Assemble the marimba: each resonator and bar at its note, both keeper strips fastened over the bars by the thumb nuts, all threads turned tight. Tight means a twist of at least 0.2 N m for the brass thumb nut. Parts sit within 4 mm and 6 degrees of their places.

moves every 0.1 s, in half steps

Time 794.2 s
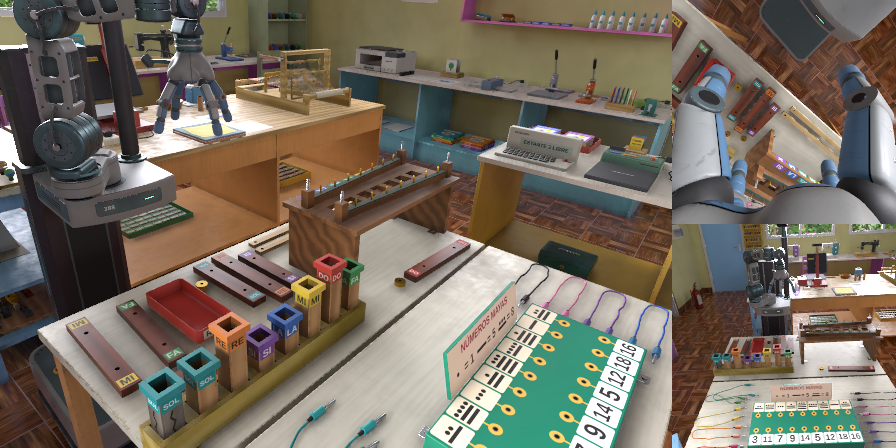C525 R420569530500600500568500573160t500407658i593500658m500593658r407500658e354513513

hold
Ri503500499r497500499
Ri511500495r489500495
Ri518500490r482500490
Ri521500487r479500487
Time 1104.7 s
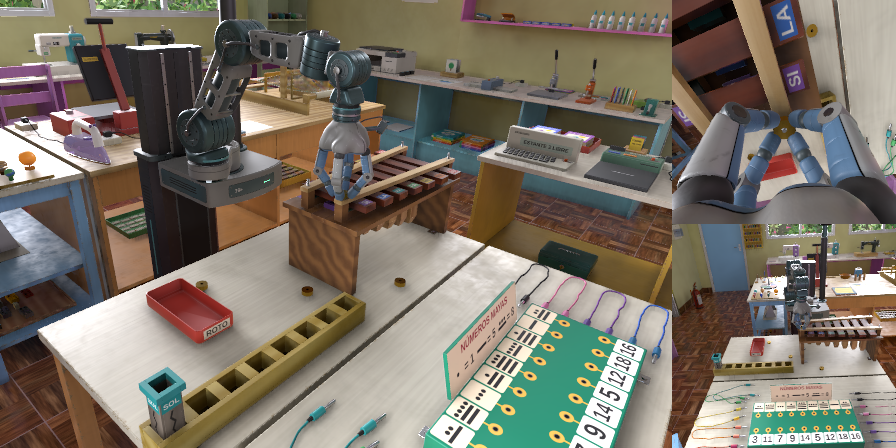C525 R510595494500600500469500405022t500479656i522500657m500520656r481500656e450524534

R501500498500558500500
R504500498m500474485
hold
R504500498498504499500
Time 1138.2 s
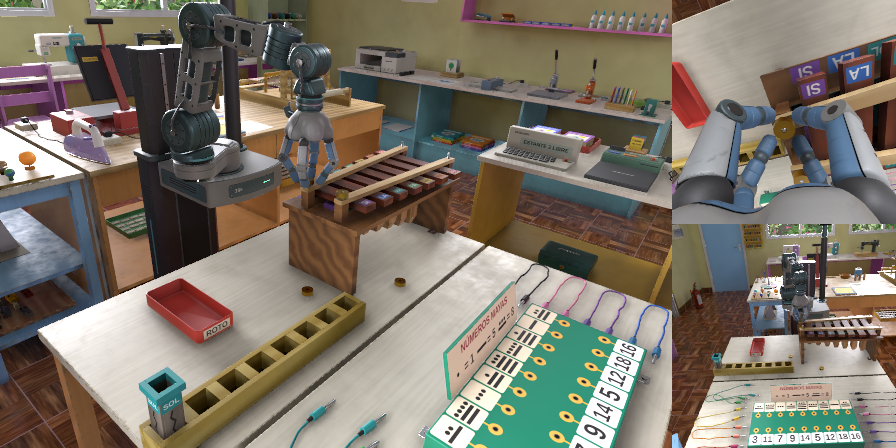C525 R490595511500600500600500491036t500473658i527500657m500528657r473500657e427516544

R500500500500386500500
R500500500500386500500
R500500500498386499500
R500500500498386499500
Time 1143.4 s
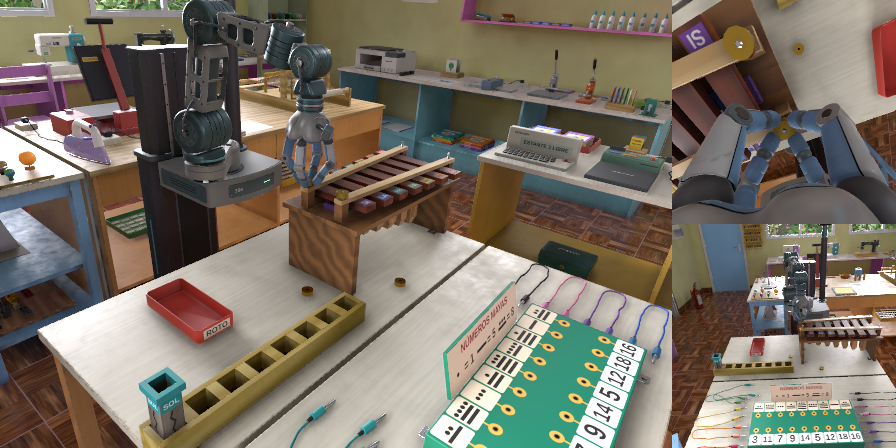C525 R490595511500600500405500531021t500481657i520500657m500521656r480500657e429515547

R499498502500446500500t500499500i501500500m500501500r499500500
R499498502500408500500t500497500i503500500m500503500r497500500
R500500500502388501500t500495500i505500500m500505500r495500500
R500500500502384501500t500494499i505500499m500506500r494500500
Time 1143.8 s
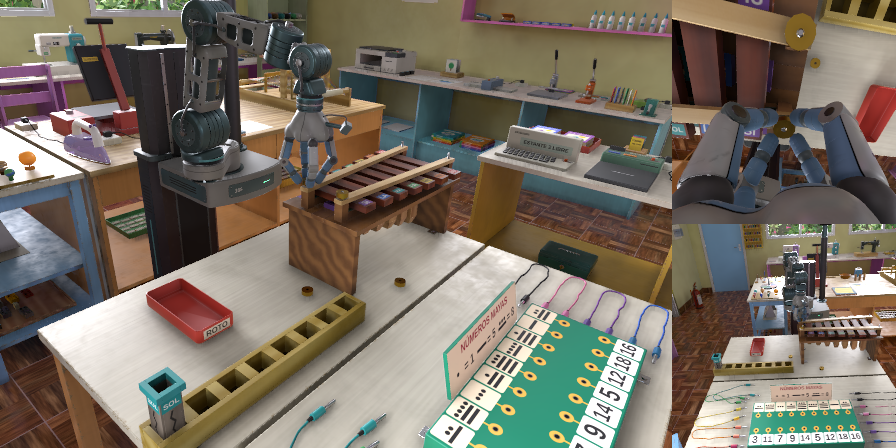C525 R490595511500600500406500467030t500476658i524500657m500525657r476500657e429515546

R500500500500384500500t500495499m500503500r497500500
R498500499500386500500t500498500i502500500m500501501
R500500500500386500500
R500500500500386500500
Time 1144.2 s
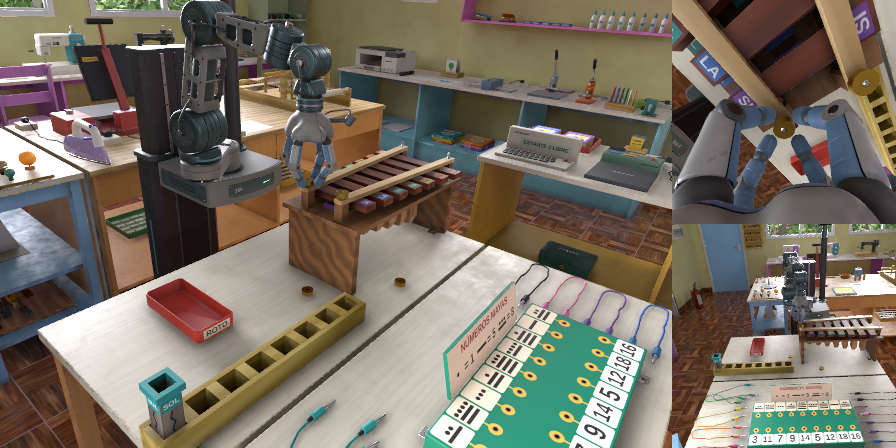C525 R490595511500600500461500408035t500473657i527500657m500527658r473500657e429515546

R500500500500386500500
R500500500500386500500
R500500500500384500500e495506492
R500500500500384500500
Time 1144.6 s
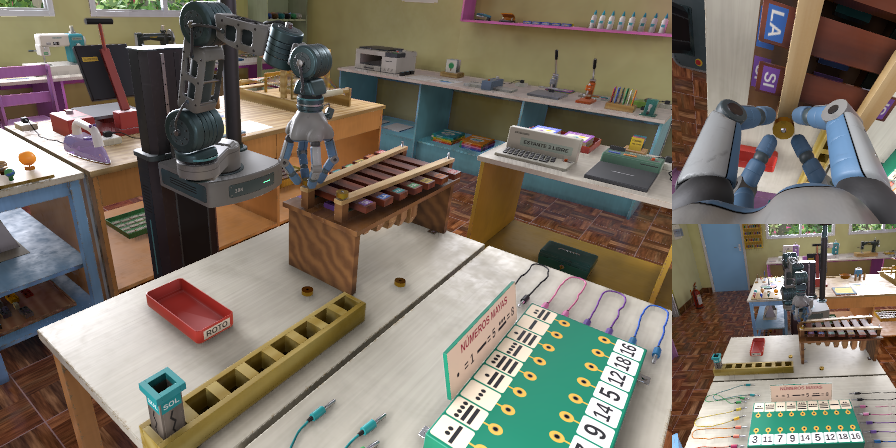C525 R490595511500600500542500409035t500473658i527500657m500527658r473500657e428516545

R498498499500386500500
R502500501500386500500
R502500501500386500500
R500500500500386500500
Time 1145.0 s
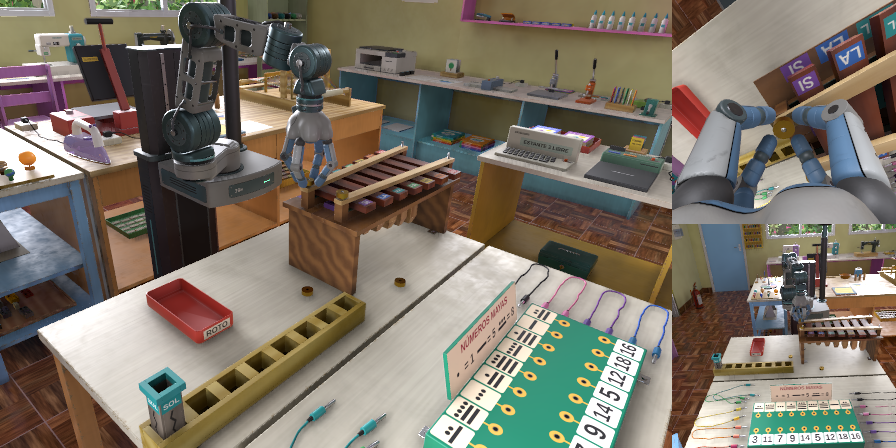C525 R490595511500600500595500470035t500473658i527500657m500527658r473500657e427516545

R500500500500384500500
R500500500500384500500
R500500500500386500500
R500500500500386500500
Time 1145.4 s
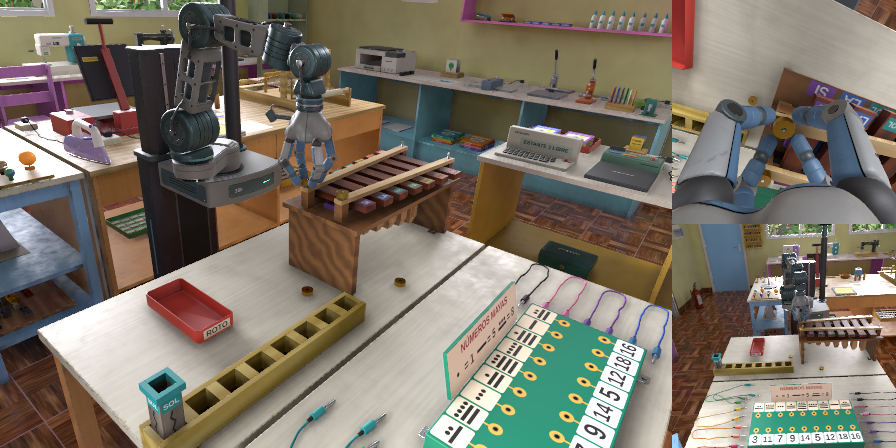C525 R490595511500600501586500551035t500473658i527500657m500527658r473500657e427517544

R500500500499386502500
R500500500498386499500
R500500500498386499500
R500500500500384500500
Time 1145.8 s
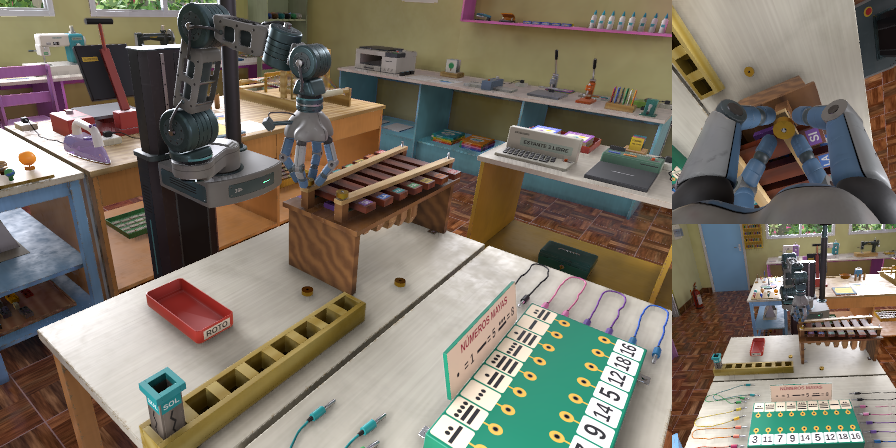C525 R490595511500600500520500598035t500473658i527500657m500527658r473500657e427517544

R500500500500384500500e496508495
R500500500500386500500
R497498501500386500500
R502500501500392500500
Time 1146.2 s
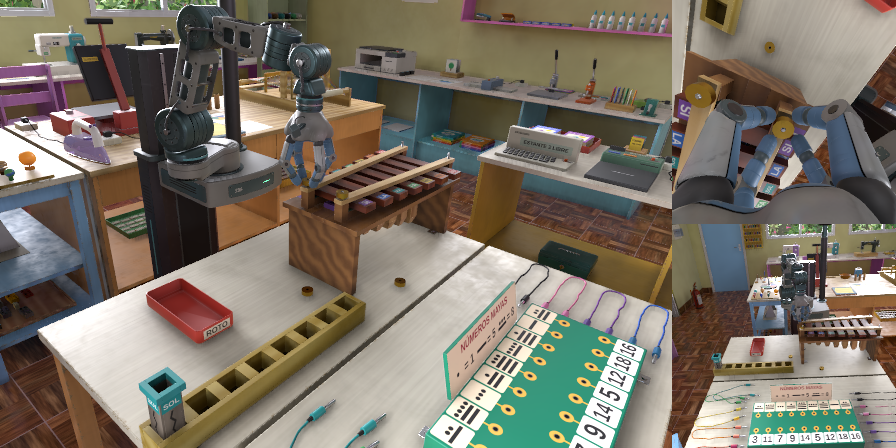C525 R490595511500600500441500581035t500473658i527500657m500527658r473500657e427518544

R502500501500432500500
R498500499498474499500
hold
R500500500
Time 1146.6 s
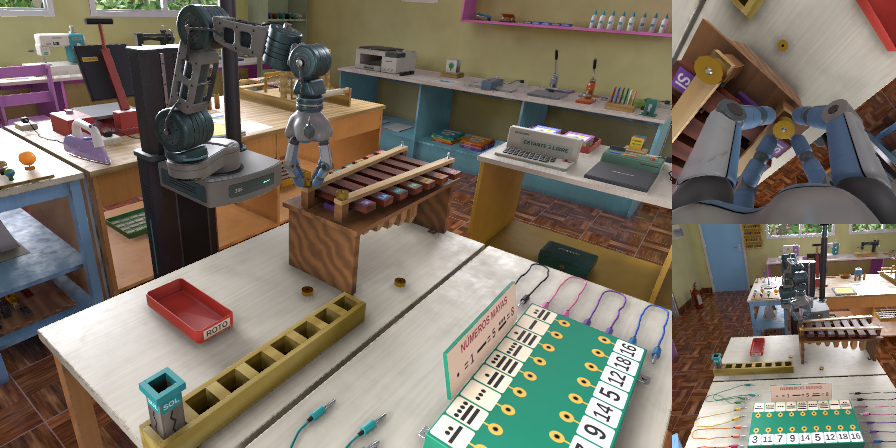C525 R490595511500600500426500567035t500473658i527500657m500527658r473500657e427518544

hold
hold
hold
R500502500
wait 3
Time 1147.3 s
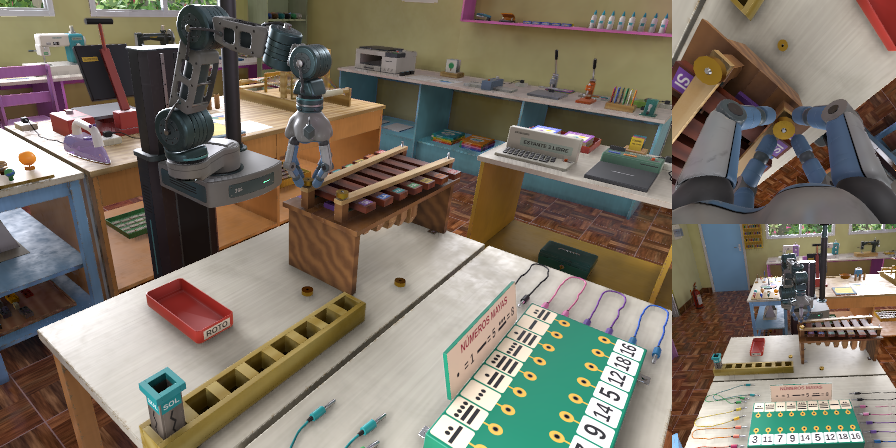C525 R490595511500600500426500567035t500473658i527500657m500527658r473500657e427518544

R500500500500504500500t500505500i495500500m500494500r504500500
R500500500500516500500
R500500500500554500500t500505500i495500500m500494500
R500498500500592500500t500505500i495500500m500494500r504500501
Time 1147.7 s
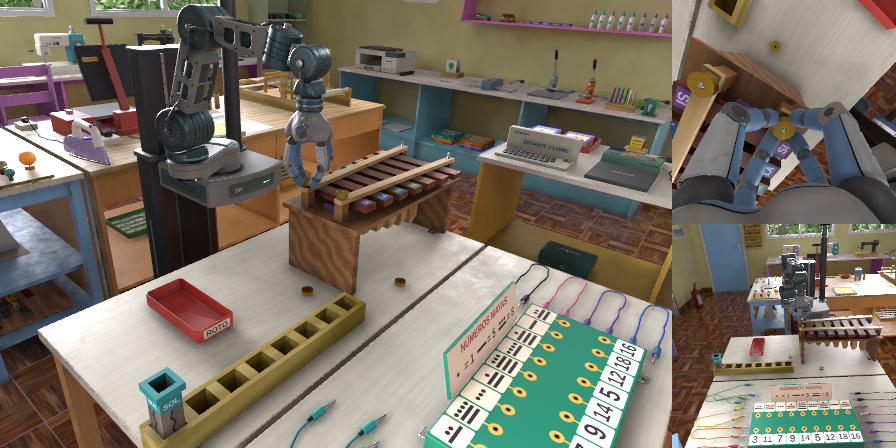C525 R490595511500600500446500584025t500478658i522500657m500522658r477500657e427518544

R500498500500610500500t500501499i495500500m500499499r504500500
R502500501500614500500t500502499i499500500m500497499r501500500
R502500501500616500500t500507497i492500496m500489495r507500496
R502500501500616500500t500512495i484500492m500481491r515500492
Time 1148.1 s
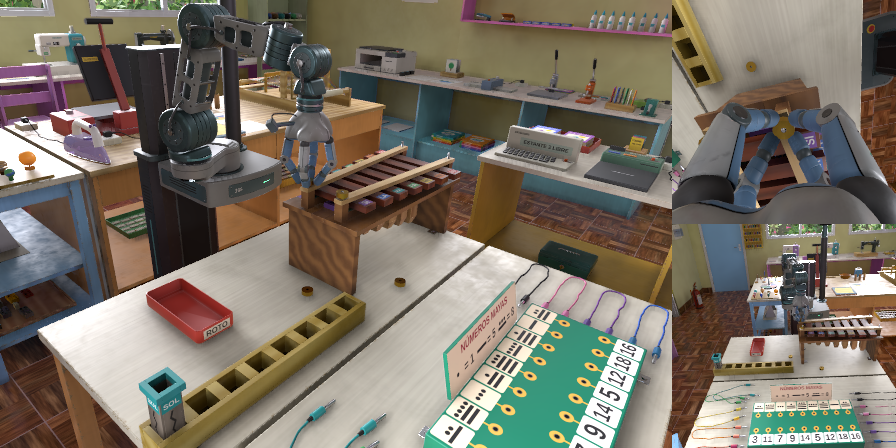C525 R490595511500600500526501597023t500479657i521500658m500521658r479500657e427517544

R500500500500614500500t500515493i479500488m500477488r521500489
R500498500501614498500r519500490e498504496
R500498500501614498500i480500489r519500490
R500498500500616500500
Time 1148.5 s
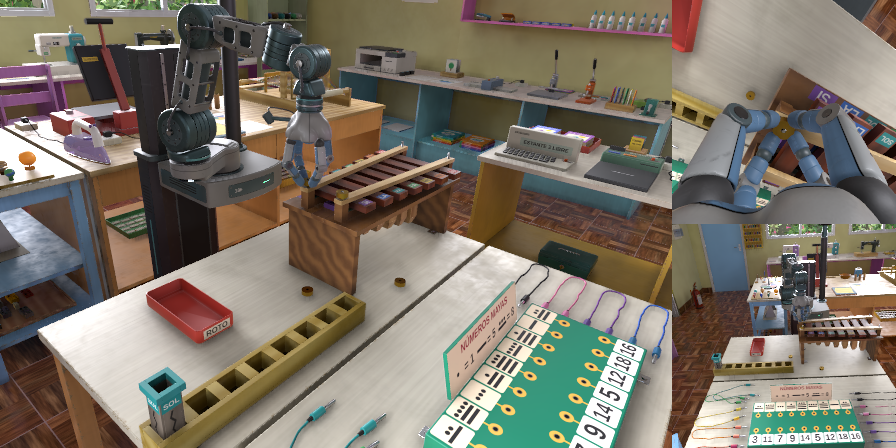C525 R490595511500600500589500546021t500480657i520500657m500520658r479500657e427517544

R500498500502616501500
R500498500500614500500
R500498500500614500500
R500498500500616500500
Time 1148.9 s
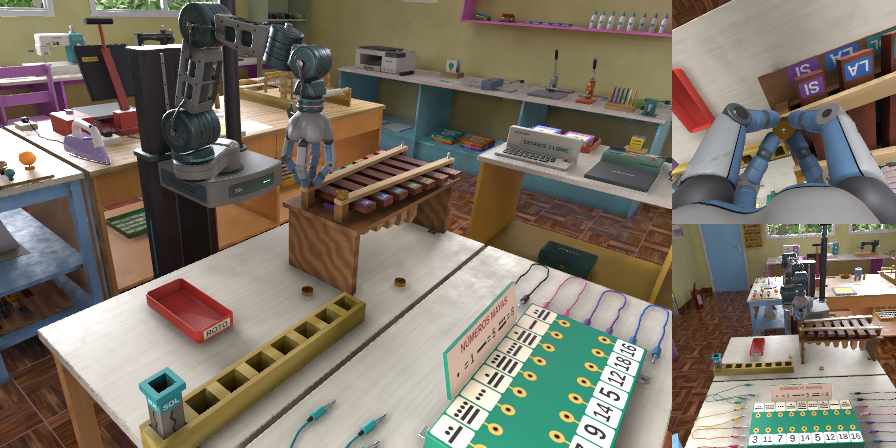C525 R490595511500600500594500465021t500480657i520500657m500520658r479500657e428516544

R500498500500616500500
R500498500500614500500
R500498500500614500500
R500498500500614500500e497500498
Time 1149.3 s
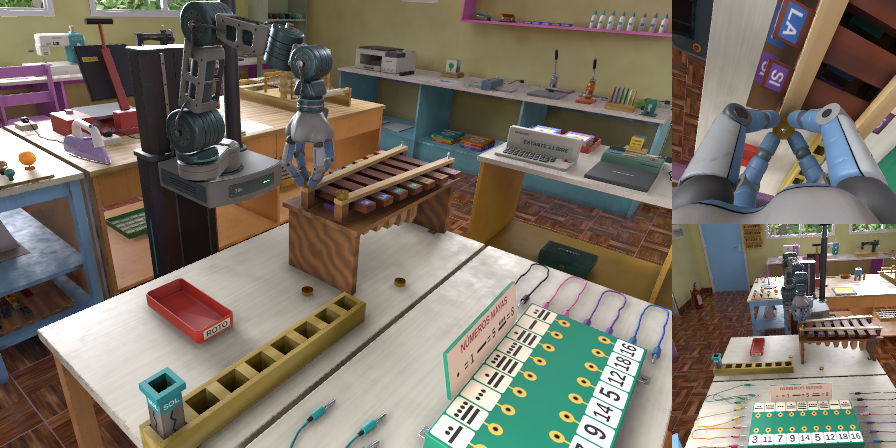C525 R490595511500600500537500407021t500480657i520500657m500520658r479500657e428516545

R500498500500616500500
R499498502501616498500
R499498502500616500500
R499498502500614500500
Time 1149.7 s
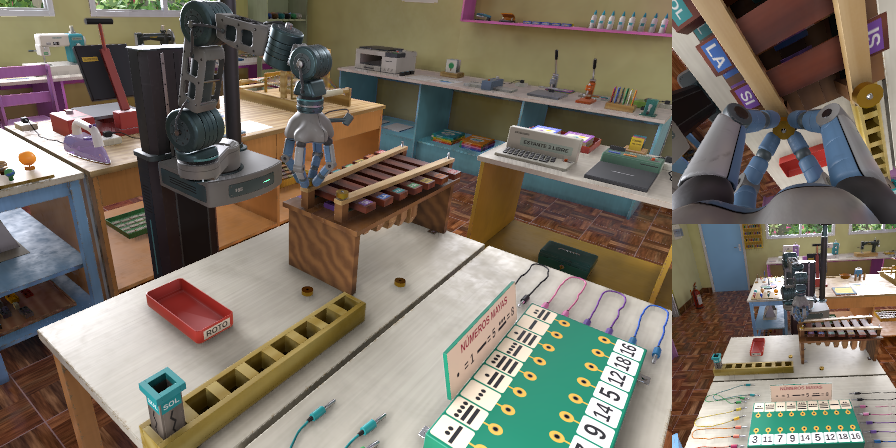C525 R490595511500600500456500410021t500480657i520500657m500520658r479500657e428515545

R499498502500614500500
R499498502500614500500
R499498502500616500500
R499498502500616500500e499500502
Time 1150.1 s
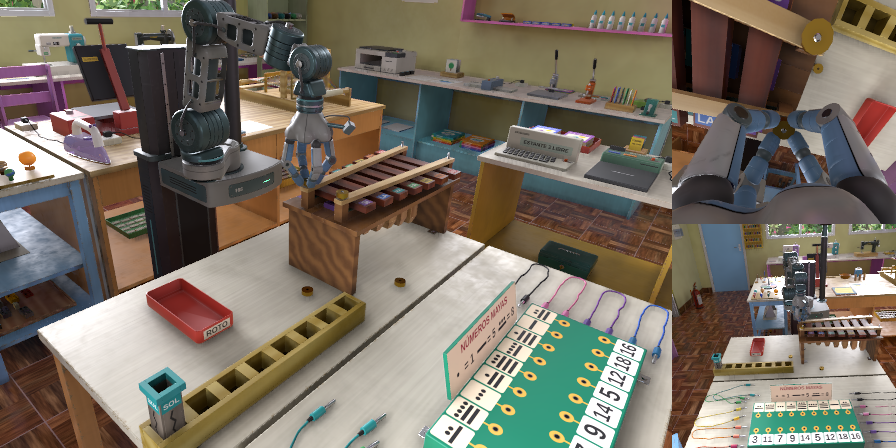C525 R490595511500600500404500472021t500480657i520500657m500520658r479500657e429515546

R499498502500614500500
R499498502500606500500
R502498501500570500500
hold
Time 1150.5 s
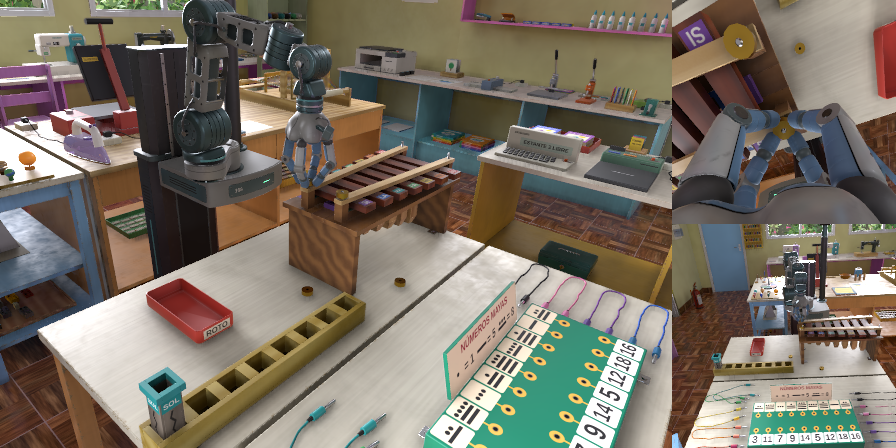C525 R490595511500600500405500532021t500480657i520500657m500520658r479500657e429515547

R502498501500506500500
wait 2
Rt500507497i490500495m500488494r510500495
Rt500500501i501500500m500501500r501500500
Rt500498500i502500500m500502500r498500500
Rt500496500i504500500m500504500r496500500
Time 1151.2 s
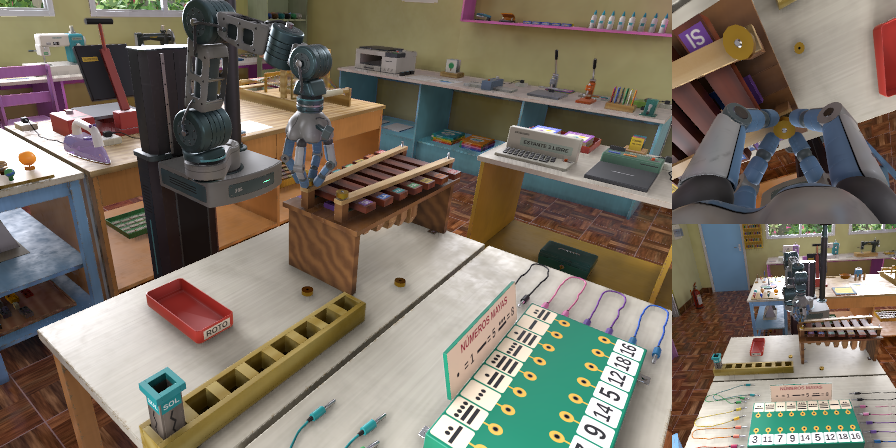C525 R490595511500600500405500533026t500478658i523500658m500523658r478500657e429515547

Rt500495499i504500499m500506499r494500499
Ri504500500r495500500
Rm500503499r498500500
Rr500500501
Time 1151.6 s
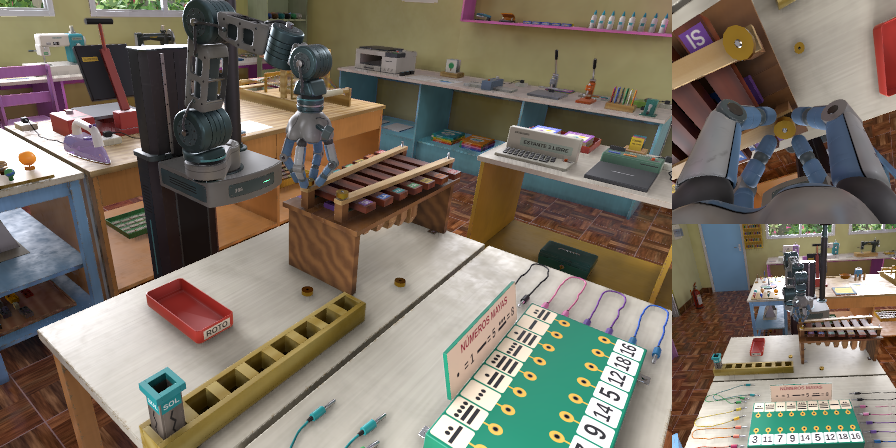C525 R490595511500600500406500533035t500473657i527500657m500528657r473500657e429515547

R498500499500478500500m500499500
R497500501500436500500
R500500500500404500500
R500500500500394500500
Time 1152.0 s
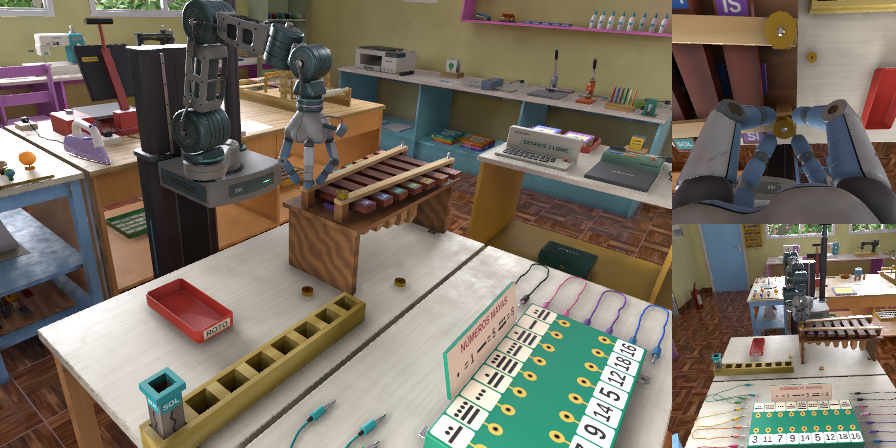C525 R490595511500600500401500484035t500473657i527500657m500527657r473500658e429515546

R500500500500392500500
R500500500500392500500
R500500500500392500500
R500500500500392500500
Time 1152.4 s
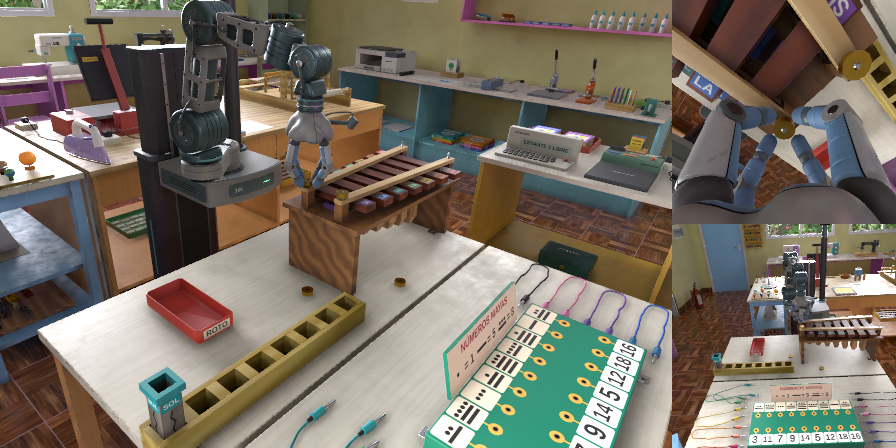C525 R490595511500600500441500419034t500473657i527500657m500527657r473500658e429515546

R500500500500392500500e493506493
R500500500500392500500
R498500499500392500500
R500500500500392500500
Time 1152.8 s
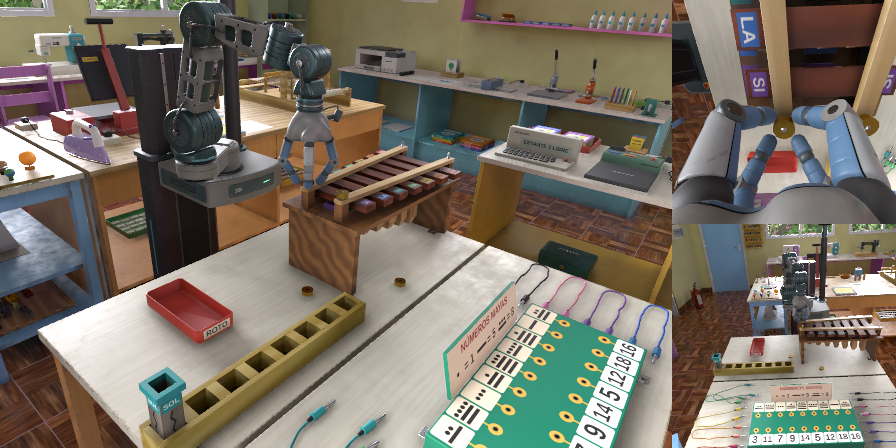C525 R490595511500600500516500401034t500473657i527500657m500527657r473500658e428516545

R502500501500392500500
R500500500500392500500
R500500500500392500500
R500500500500392500500
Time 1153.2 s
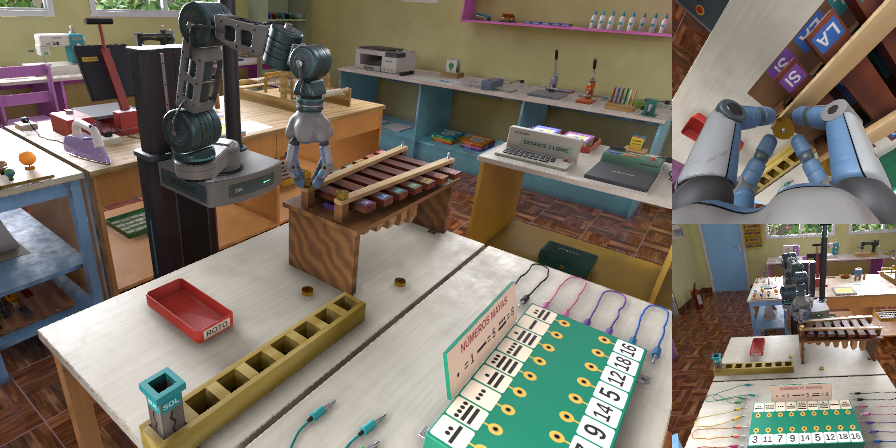C525 R490595511500600500581500441034t500473657i527500657m500527657r473500658e428516545

R500500500500394500500
R500500500500394500500
R500500500500392500500
R500500500499392502500
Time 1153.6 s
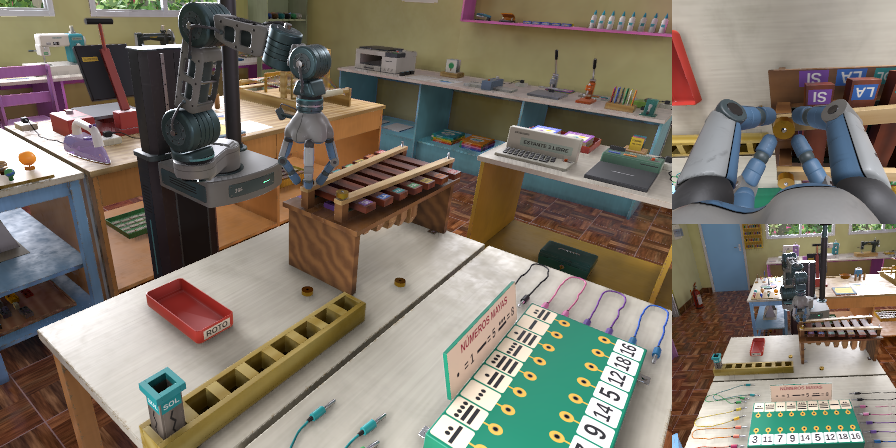C525 R490595511500600500599500515034t500473657i527500657m500527657r473500658e427516544

R500500500499392502500
R500500500500392500500
R500500500500392500500
R500500500500392500500e495506497
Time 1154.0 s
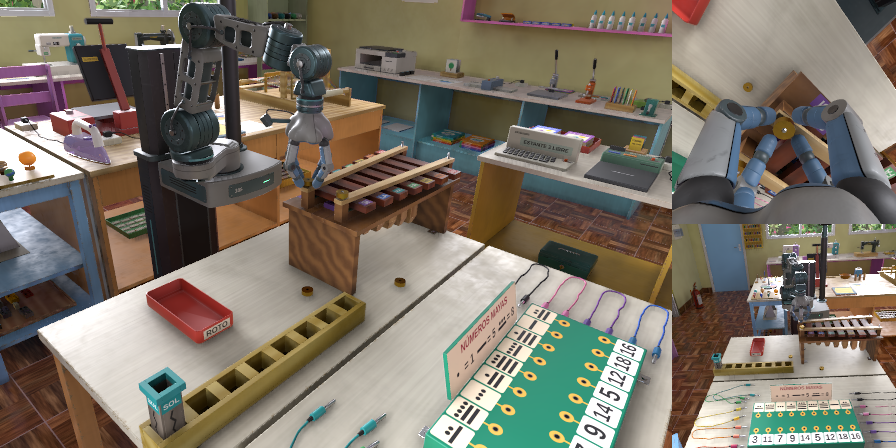C525 R490595511500600500559500581034t500473657i527500657m500527657r473500658e428517544

R500500500500392500500
R497498501500392500500
R500500500500392500500
R502500501498392499500
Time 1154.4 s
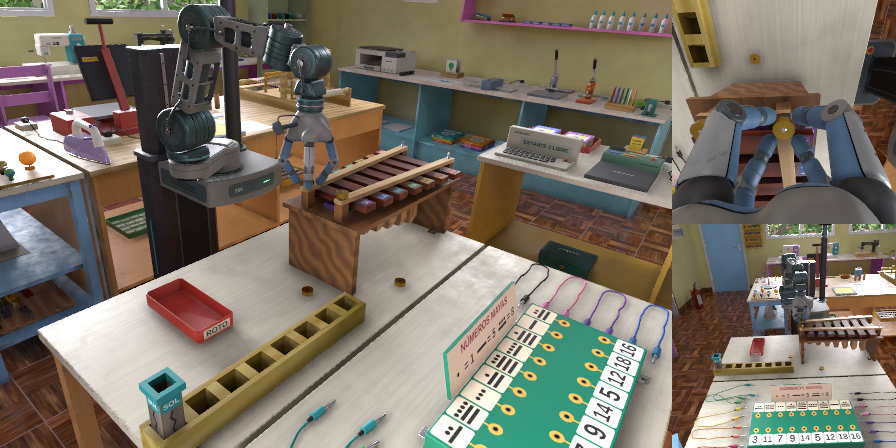C525 R490595511500600500484500599034t500473657i527500657m500527657r473500658e427517544

R500500500498394499500
R500498500500394500500
R500500500500416500500
R500500500500456500500
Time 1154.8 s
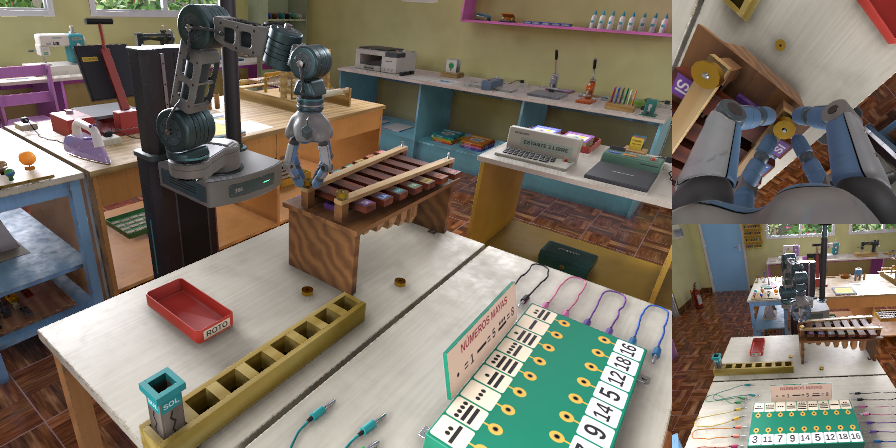C525 R490595511500600500427500569034t500473657i527500657m500527657r473500658e427517544

hold
hold
hold
Rt500504500i495500500m500495500r505500500
hold
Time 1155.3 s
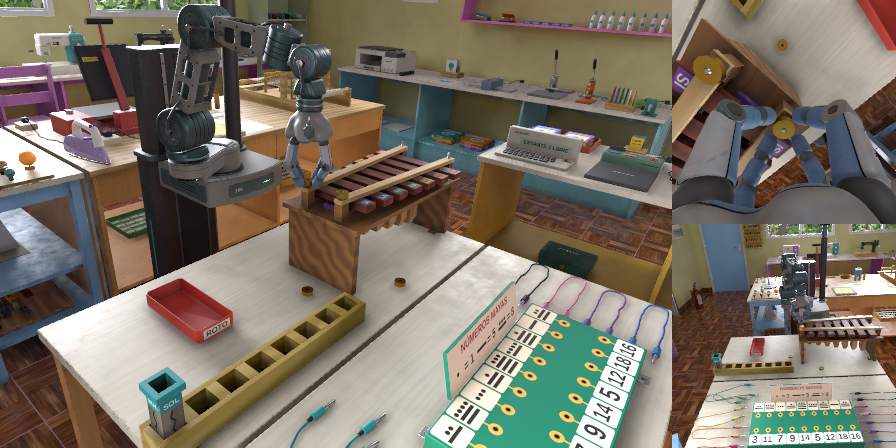C525 R490595511500600500426500567033t500474657i526500657m500526657r474500658e427517544

Rt500504500i495500500m500495500r505500500
Rt500504500i495500500m500495500r506500500
Rt500504500i495500500m500495500r506500500
Rt500503499i495500498m500495498r506500498
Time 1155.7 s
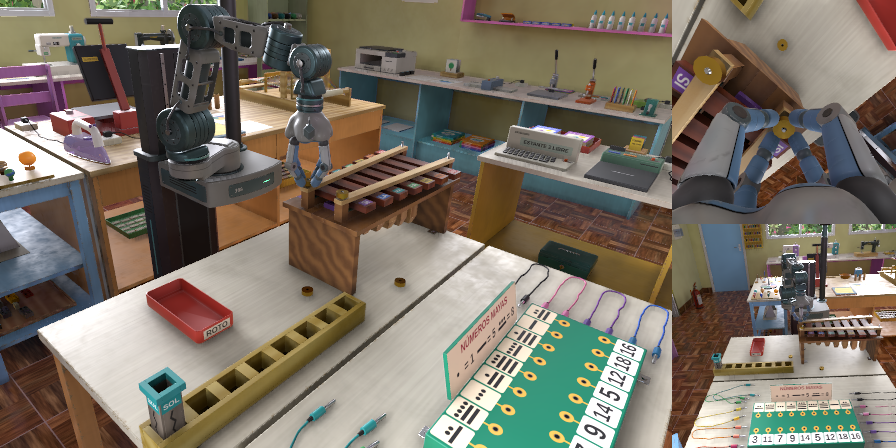C525 R490595511500600500426500567024t500478658i522500658m500521658r479500659e427517544

R500502500t500510495i482500491m500483491r518500490
Rt500518489i472500482m500472482r529500481
Rt500520489i469500480m500469480r532500479
Rt500519489
Rr531500480
hold
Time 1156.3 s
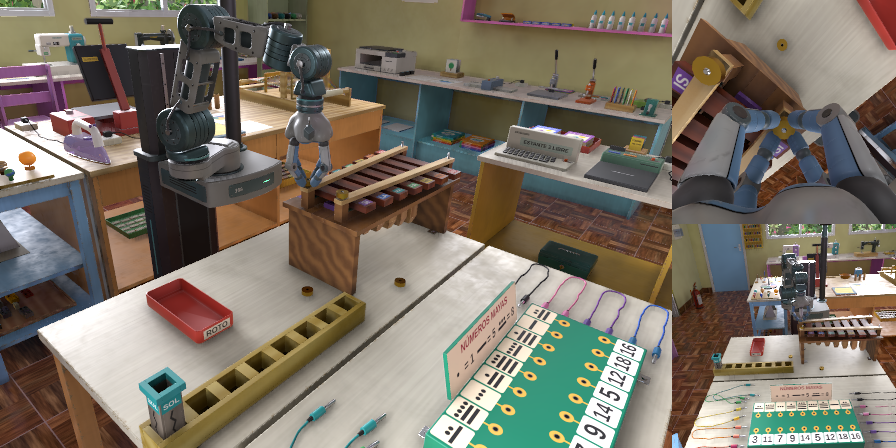C525 R490595511500600500426500568020t500480656i520500657m500519657r481500657e427517544

R500500500500514500500
R500500500500542500500
R500500500500564500500
R500500500500572500500
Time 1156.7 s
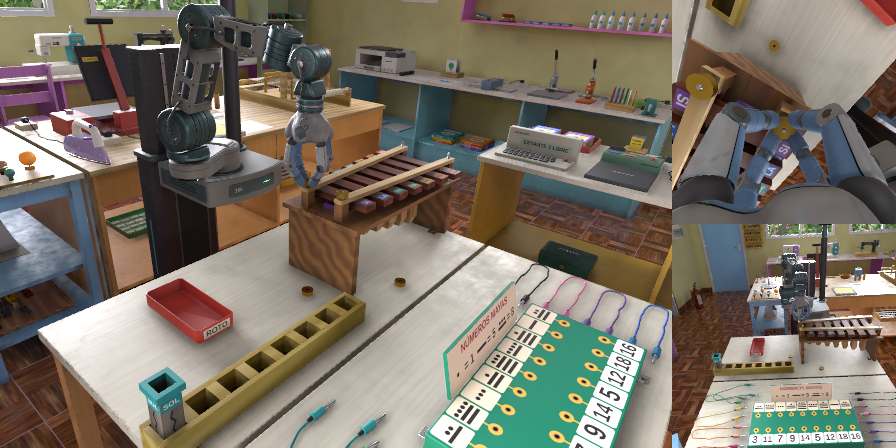C525 R490595511500600500446500584020t500480656i520500657m500519657r481500657e427517544

R500500500500558500500
R500500500500530500500
hold
R500500500500504500500
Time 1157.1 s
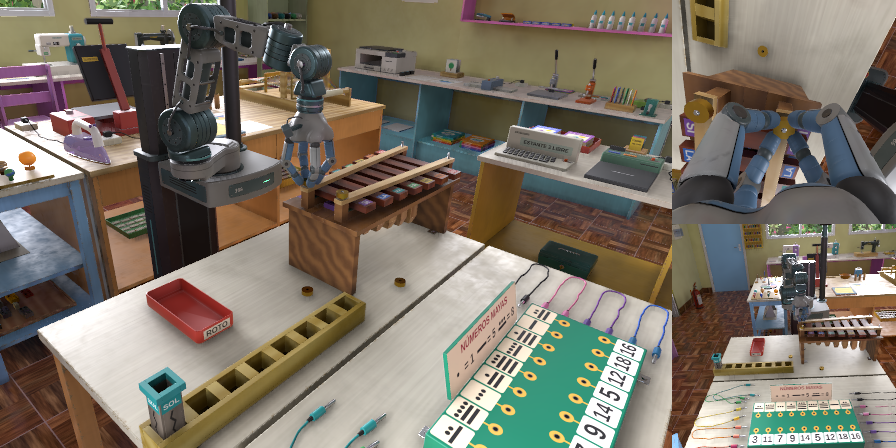C525 R490595511500600500468500595020t500480656i520500657m500519657r481500657e427517544

hold
Rt500514493i476500486m500477486r524500486
Rt500505498i492500496m500492496r508500496
Rt500499500i501500500m500501500r499500500
Rt500497500i503500500m500503500r497500500
Rt500495500i505500500m500504500r495500500
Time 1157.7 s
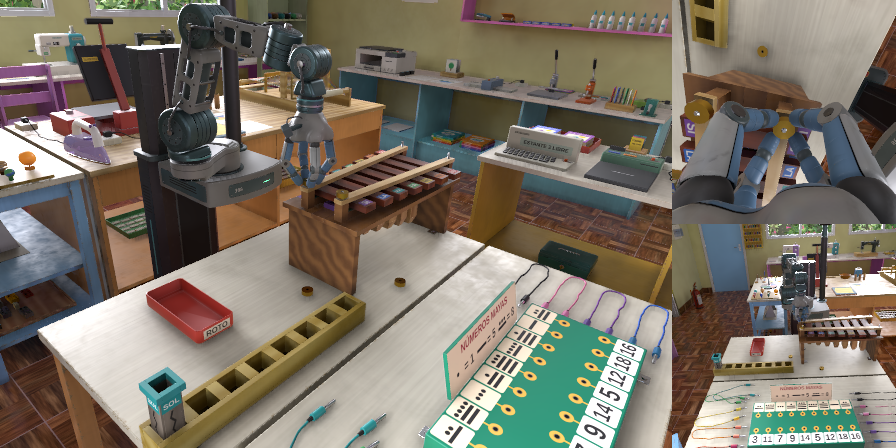C525 R490595511500600500469500595026t500477656i523500657m500522657r478500658e427517544

Rt500491501i509500500m500509500r490500500
Ri507500500
Rt500496501r495500500
Rm500502500
hold
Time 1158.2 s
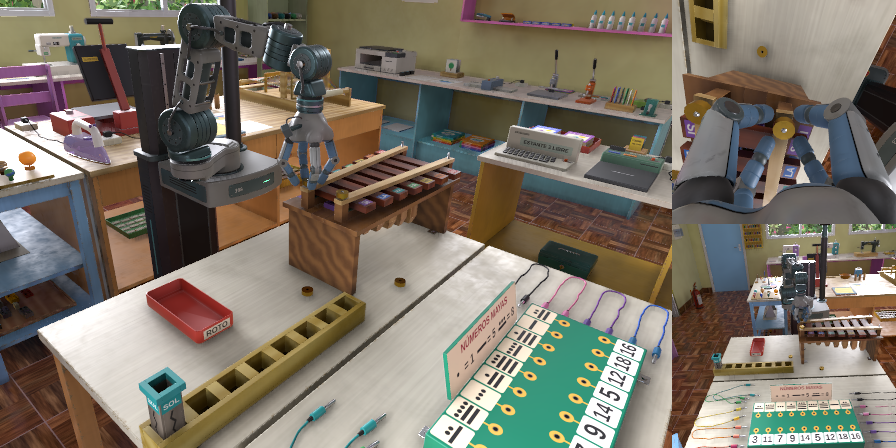C525 R490595511500600500470500595042t500469658i530500657m500530657r469500658e427517544

hold
R500466486500504500500t500498500i502500500m500502500r498500500
R502438466500510500500e503506488
R503442436500518500500
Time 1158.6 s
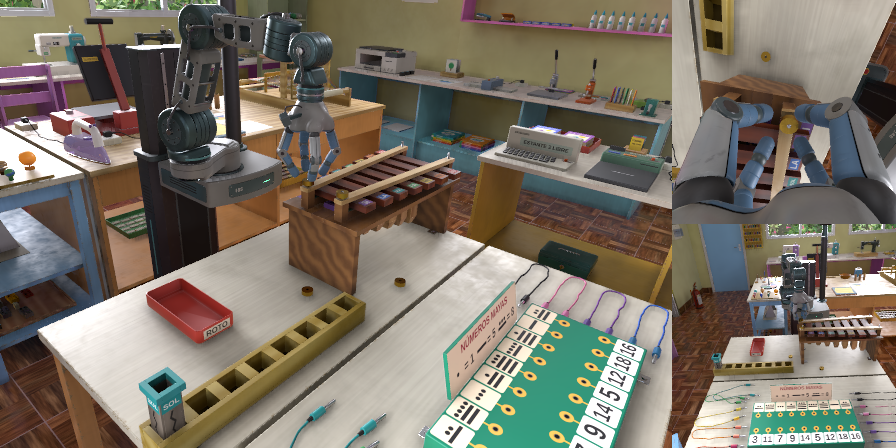C525 R490587506500600500474500597045t500468658i532500657m500532657r468500658e427517543

R503472412500524500500
R505516409500524500500
R505554421500522500500
R502580440499516502500
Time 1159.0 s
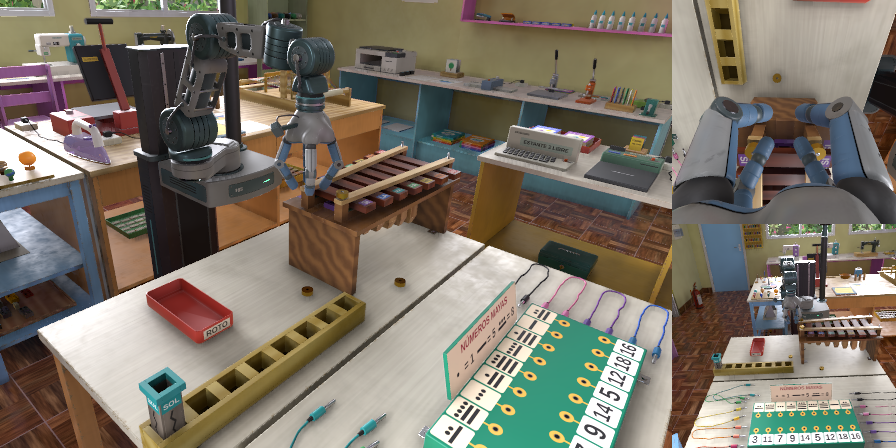C525 R491592489500600501491499600045t500468658i532500657m500532657r468500658e434521534

R501596456499512502500
R502606471498508499500
R500608481498506499500
R499608490
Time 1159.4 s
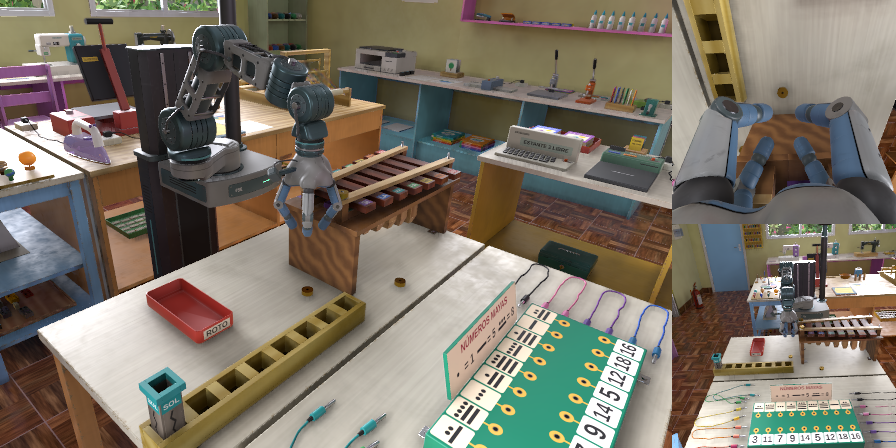C525 R492614483500600501496499600046t500468658i532500657m500532657r468500658e439527528

R500610496498502499500
R499610497e518538478
R498608499e518542478
R499594502
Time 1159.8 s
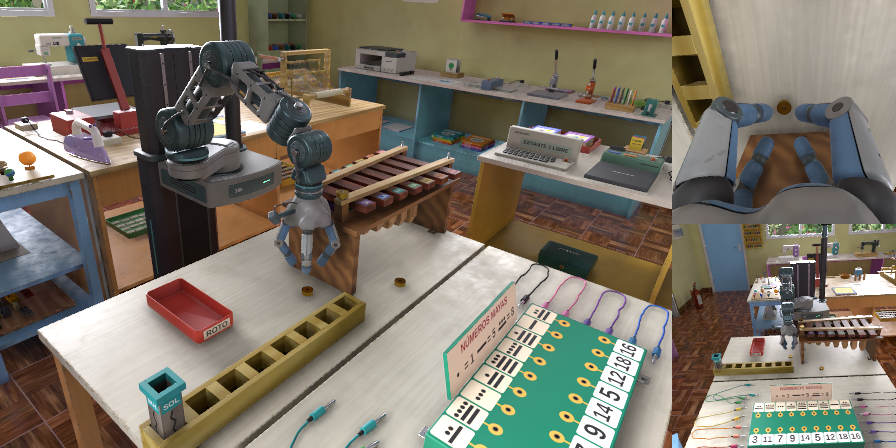C525 R492636482500600500497500600046t500468658i532500657m500532657r468500658e443534523

R501574503
R499544502
hold
hold
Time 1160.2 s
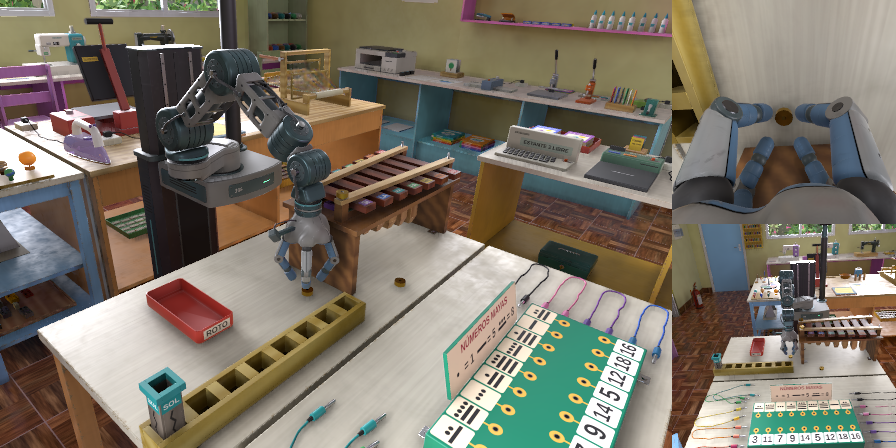C525 R491644483500600500497500600046t500468658i532500657m500532657r468500658e446538521

hold
hold
Rt500503499i497500499m500497499r504500499
Rt500509497i486500495m500486495r515500495
Rt500503499i495500499m500495499r505500498
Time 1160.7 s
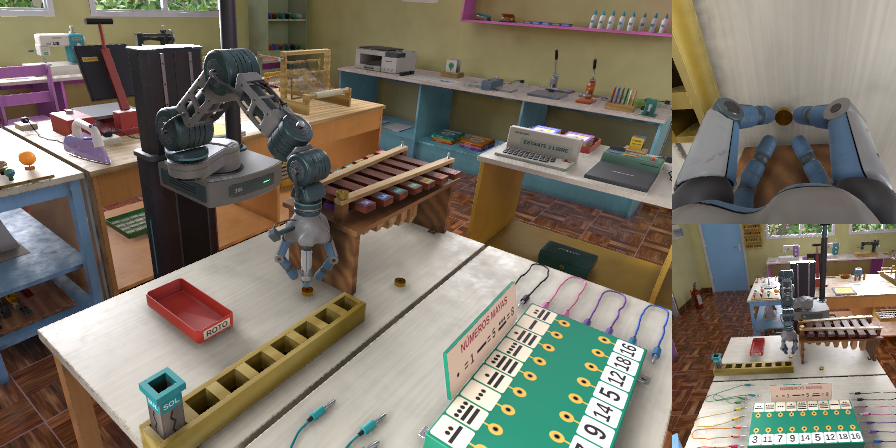C525 R491644483500600500497500600033t500473656i525500655m500525655r475500655e446538521

Rt500509497i486500495m500486495r514500494
Rt500501500i499500500m500499500r502500500
Rt500507498i490500496m500490496r511500496
Rt500495503i509500504m500509504r491500504
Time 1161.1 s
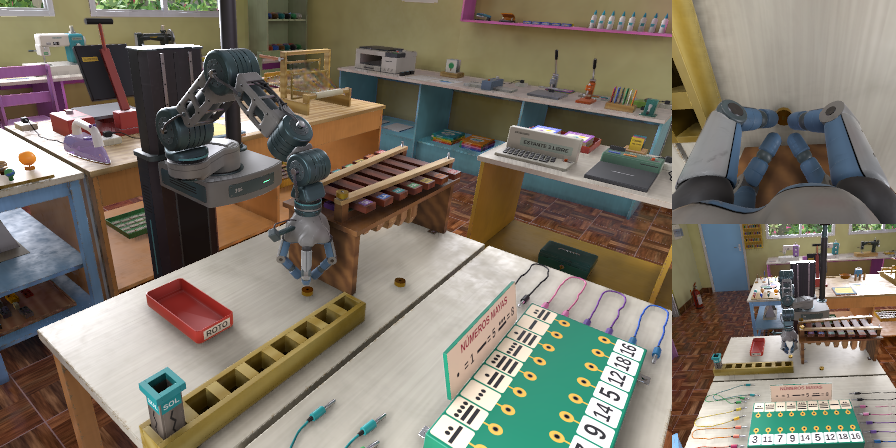C525 R491644483500600500497500600021t500478655i518500653m500518653r483500653e446538521

Rr490500504
hold
hold
hold
